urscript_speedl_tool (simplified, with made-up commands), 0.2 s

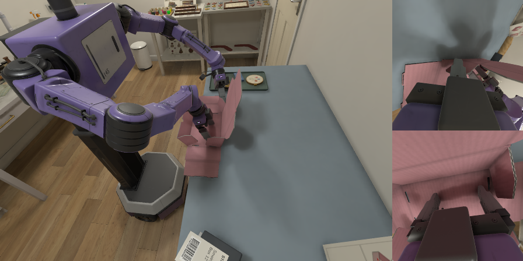R 3 604 552, 35 94 -4, -12 0 -99, 94. L 80 584 738, 11 67 -73, 9 -74 -67, 0. Base. Camera 623, -7 73 68, 99 10 0

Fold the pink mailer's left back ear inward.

right: speedl(in_tool([0.000, 0.000, 0.000, 0.00, 0.00, 0.00]), a=5)
right: rq_move(0)
left: speedl(in_tool([-0.074, 0.093, 0.020, 0.00, 0.00, 0.00]), a=5)
left: rq_move(255)
set_base([0.000, 0.000, 0.00])
